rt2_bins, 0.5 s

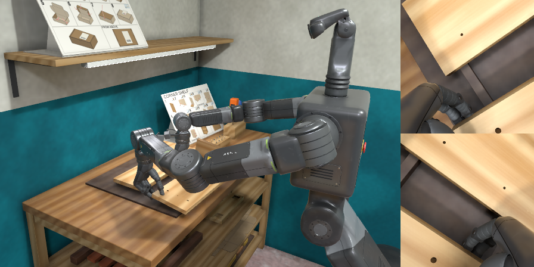R 523 -92 49, -65 11 -75, 75 -5 -66, 17, tips 16 31 125, 25 65 126, 6 61 127, -10 44 55, -22 42 51. L 539 101 50, -65 -3 -76, -76 3 65, 17, tips 16 -33 123, 25 -67 126, 7 -62 127, -10 -43 56, -22 -42 50. Base. Camera -82 1036 689, 42 -85 -34, -89 -45 3

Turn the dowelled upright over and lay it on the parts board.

0 129 128 131 129 133 128 251 128 127 129 128 129 129 128 129 129 128 128 128 128 128 128 129 127 133 128 132 129 252 128 129 129 128 128 128 128 128 128 128 128 128 128 128 128 128 128 128
